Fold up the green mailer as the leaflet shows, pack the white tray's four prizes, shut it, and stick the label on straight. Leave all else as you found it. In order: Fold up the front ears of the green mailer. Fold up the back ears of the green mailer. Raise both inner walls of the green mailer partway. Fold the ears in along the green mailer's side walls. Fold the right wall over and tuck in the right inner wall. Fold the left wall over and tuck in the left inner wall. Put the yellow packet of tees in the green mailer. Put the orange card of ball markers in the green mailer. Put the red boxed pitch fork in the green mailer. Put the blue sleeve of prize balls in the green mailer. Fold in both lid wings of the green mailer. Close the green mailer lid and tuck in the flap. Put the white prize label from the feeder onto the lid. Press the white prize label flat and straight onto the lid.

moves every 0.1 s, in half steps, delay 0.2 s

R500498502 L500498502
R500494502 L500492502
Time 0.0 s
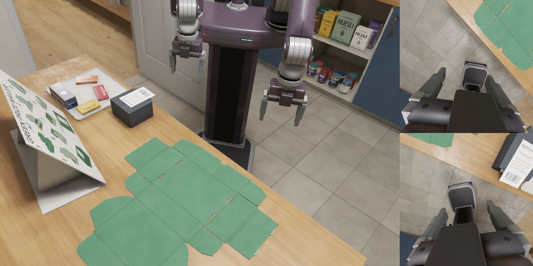C543 R492655498500600499403500522094e491535530 L563654433500600500402500522094e571551486

R500480502e500482498 L500480502e500482500
R500468502e500470496 L500468502e500470498
R500468502e499468494 L498468502e500468496
R498480502e500482496 L498480502e500480498
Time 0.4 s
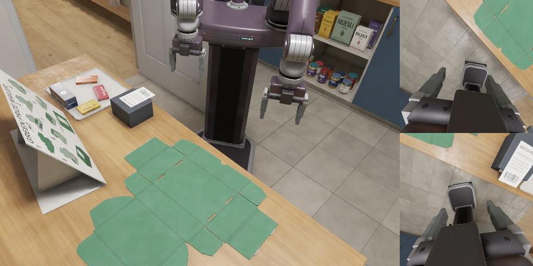C543 R492651498500600499403500522094e491532530 L563650433500600500402500522094e571547486

R498492502 L500490502
hold
hold
hold
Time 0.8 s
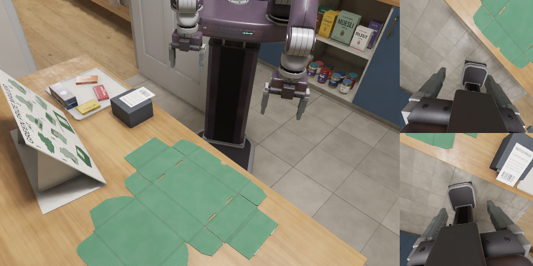C543 R492649498500600500403500522094e491529529 L563647433500600500402500522094e571545486

hold
B503504496
B509512489
B515520481
B521527473
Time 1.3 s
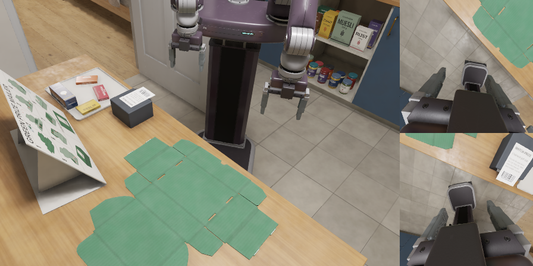C543 R492649498500600499403501524094e492529528 L562647432500600500403500523094e572545483

B527534467
B533541461
B537545456
B539548452
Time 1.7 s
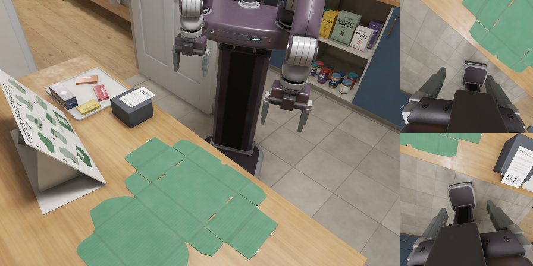C543 R496649488500600499406500533094e499529518 L560647415500600500405500532094e574545466

B541551449
B543552448
B543552448
B542551449
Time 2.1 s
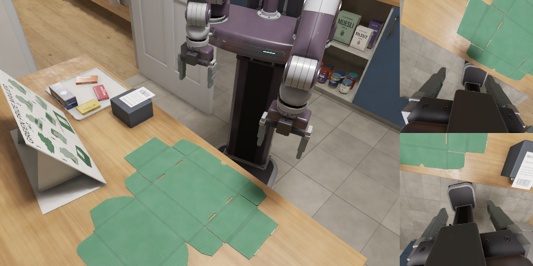C543 R501649472500600499412500547094e508529502 L553647391500600500411500546094e574545439

B540549452
B536545456
B532540460
B527534467
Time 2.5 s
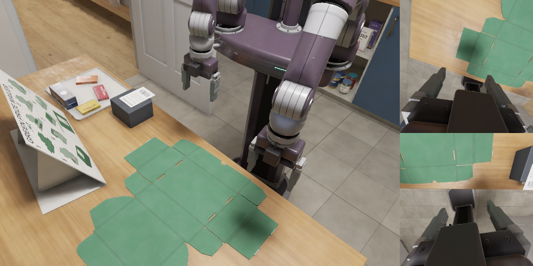C543 R503649456500600500420500559094e514529486 L543648368500600500419500559094e571545413

R499498506 B522528473
B515520481
B509512489
hold
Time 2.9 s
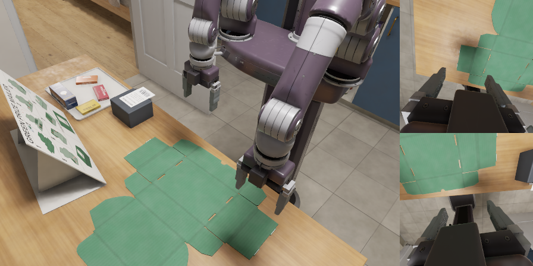C543 R503649447500600500425500566094e516529476 L535648356500600500424500565094e567544399

hold
hold
hold
hold
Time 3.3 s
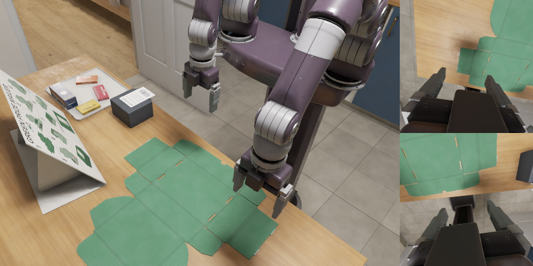C543 R503649447500600499425500566094e517529475 L534647356500600500425500566094e567544398

hold
hold
hold
R485528506498500498489 L514528531500500502489
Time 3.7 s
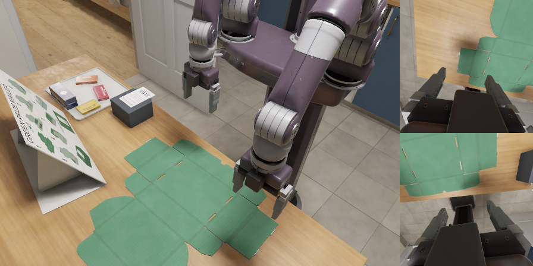C543 R503649446500600500425500566094e517529475 L534647355500600500425500566094e566545397

R471558508498500496478 L525560555502500504478
R465570508498500496500 L528572565
R463570509496502498490 L528572565502502502490
R463570509496502498500 L530570567504502503500
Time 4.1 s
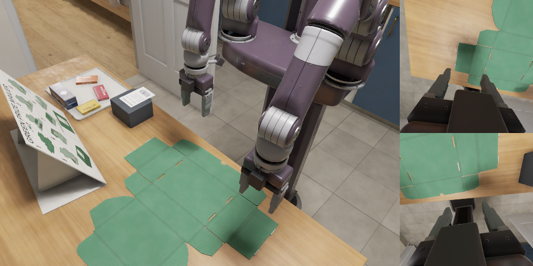C543 R497659448502600499425503566072e509536469 L538658364498600501425498566072e566546398

R465570510496500498489 L532568567504502503489
R465568510496500498500 L532568565502500504500
R465568508496500498489 L530570565502500504489
R465570508496500497500 L530572565502502504500
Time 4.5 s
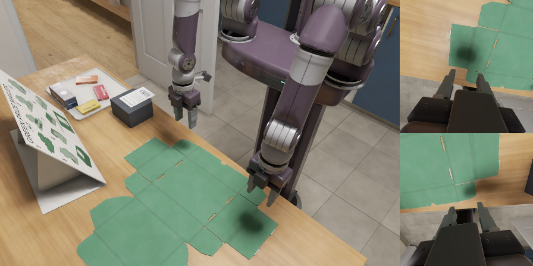C543 R489675449505600496426506567051e498550466 L544674378496600504425494566051e563552397

R466570506 L528570561502502504500
R488562497 L509562545502500502500
R511552489 L494552531
R513530488 L492530515
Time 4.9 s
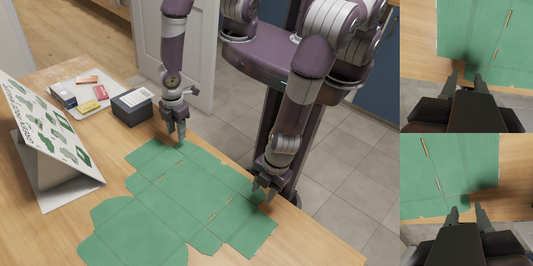C543 R483690450507600495426509567040e492565466 L548690390494600505426492567040e562564399

R507508495498500500500 L497508504
hold
hold
hold
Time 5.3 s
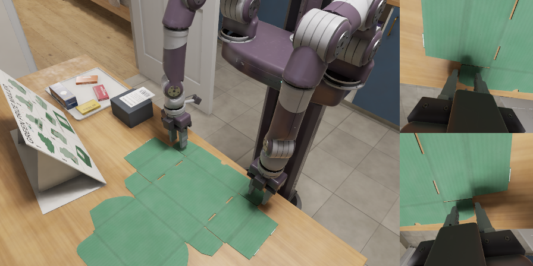C543 R485694448507600494426509567040e493569465 L547694392494600506426492567040e561568400

hold
hold
R501506506500502500500 L502506504
R501514510 L503514506500498500500
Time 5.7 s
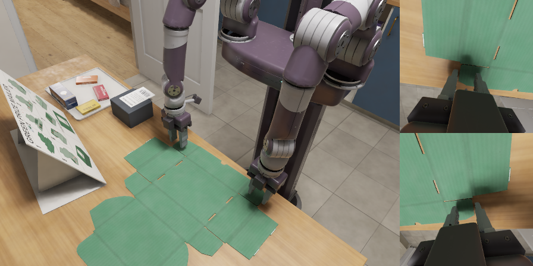C543 R485694448507600494426509567040e493569465 L547694392494600506426491567040e561568400

R503516508 L500514504
R504512500 L498512504
R509506495 L493508507
R513502490 L491504511
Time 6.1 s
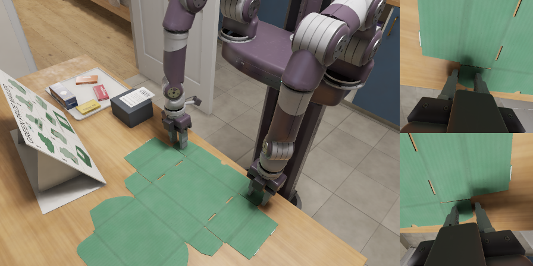C543 R485697449507600494427509567040e493572465 L547697393494600506425491566040e560571400

R511502493 L493500509
L497498504
R507492495 L497488504
R507478493495500495500 L495476507505500505500
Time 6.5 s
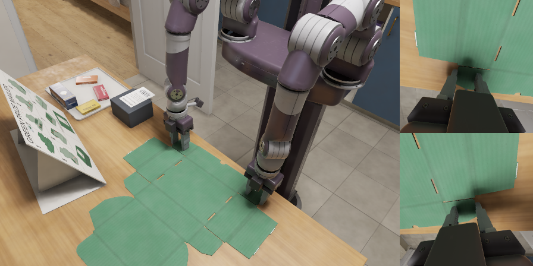C543 R486697448505600494427508567042e494572464 L546697394494600505425492566042e559572401

R511458491493500493500 L491458511507500507500
R518446486493500491500 L484446518507502509500
R528446479493500489500 L477448525509502509500
R535454472491500489500 L469454530509500511500
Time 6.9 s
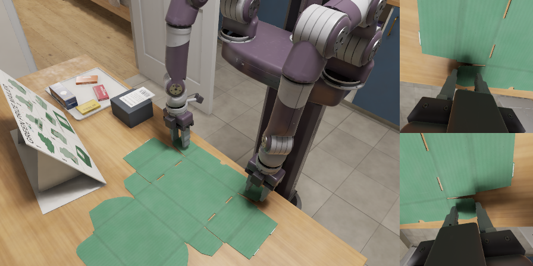C543 R488689447508599492427511567042e496565466 L545689395491599507426489566042e561564403

R540464465491500489500 L462464537511500511500
R546474460490500487500 L457474541511500511500
R549488458491500489500 L453488544509500509500
R549502456493500491500 L453502544509502507500
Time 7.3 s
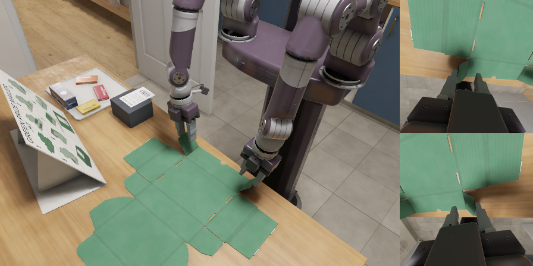C543 R495680440514598487428519566041e501558467 L537680401485598512426481565041e562557408

R547518458 L455516542
R542532461 L460532537
R529560472 L471558528
R516578484 L484578516
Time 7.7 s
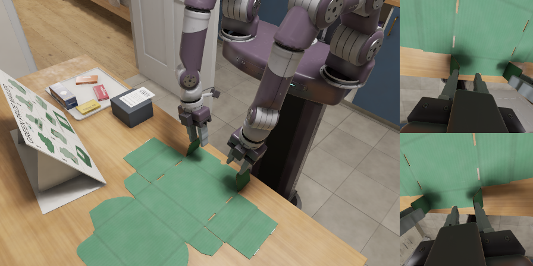C543 R505680432516597485428523566040e507560462 L528680410483597515427477565040e556559414

R507558493 L491558505
R504538500 L498538504
R504518503 L502518504
hold
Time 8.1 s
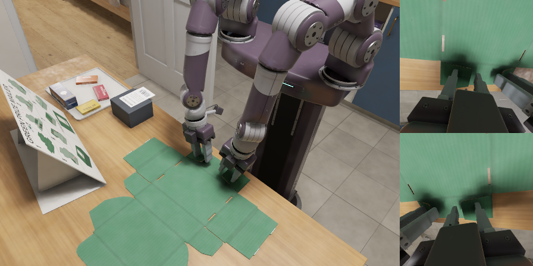C543 R507694429518597484429524566040e508572459 L525694412483597516428476565040e553571414

R502502502
hold
R500502502
hold
hold
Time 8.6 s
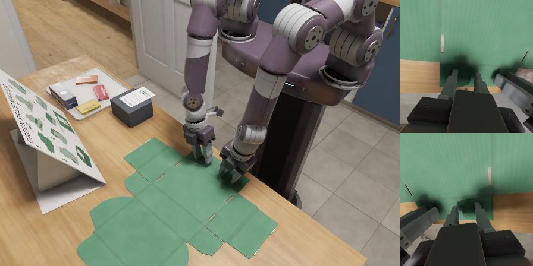C543 R507694429518597484428524566039e508573460 L525694412482597516428476565040e553572414

R502456500 L498456502
R502412496 L496410502
R491398493 L495396491
R473414491502500502500 L494414470498500498500
R438452483505500505500 L488454435495500495500
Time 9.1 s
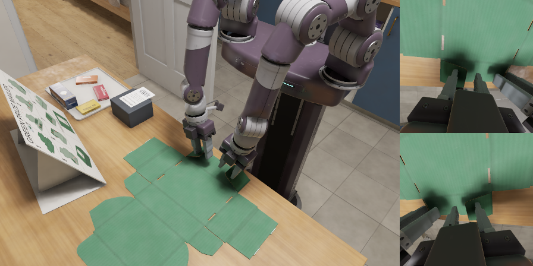C543 R506682429517597483429524566040e509560462 L525682412482597516428476565040e556558416

R406492475509500507500 L485492405495500493500
R392514475509500507500 L485514391495500491500
R392518477507500507500 L487520391493500491500
R393520481507500509500 L491522392491500493500
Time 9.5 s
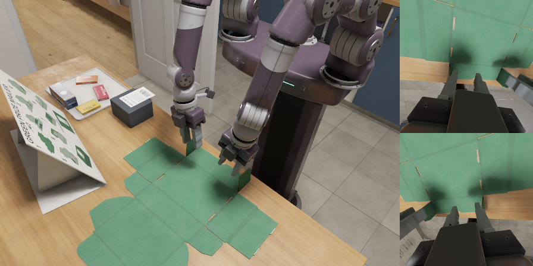C543 R491674425514598487428519566040e500558459 L522674396486598513427480565040e554556406

R395524484507500509500 L493522394491500493500
R397528482505500509500 L492526396491498493500
R397532478505500507500 L487532395491498495500
R400536472503500506500 L481538395
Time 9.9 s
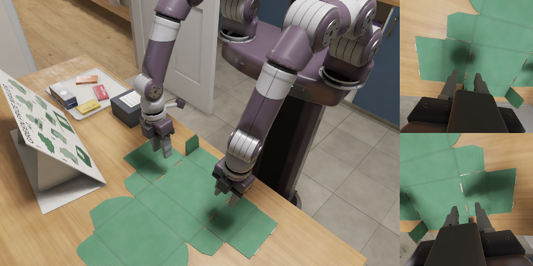C543 R468680420510599492427512567040e489569457 L520679373492599509426488566040e554567396

R410542469 L477542406
R454548471 L476548453
R498548480 L481548496
R513528490 L489530511
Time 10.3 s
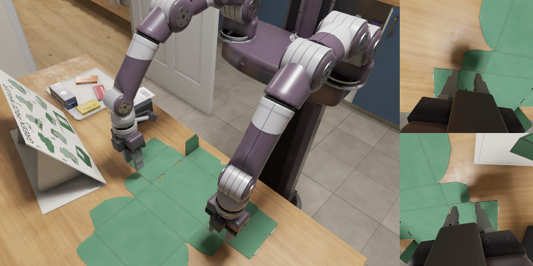C543 R449688414508600494426509567040e481587455 L516688353494600507425491566040e553586388

R508508497 L497508506498500500500
L500498502
hold
hold
